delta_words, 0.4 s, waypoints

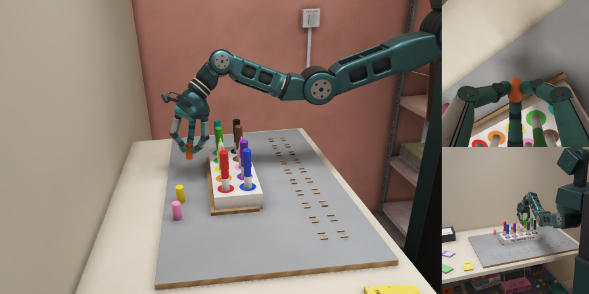R -110 395 889, -17 99 0, 86 15 49, 14, tips 0 -15 152, 14 8 152, -13 7 152. Camera 498, -2 41 91, 100 6 0

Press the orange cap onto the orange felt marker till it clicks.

R right 56 up 73 near 72 tipaway 1 ccw 3 tipright 4 close 1t500523485i471483478m529483477
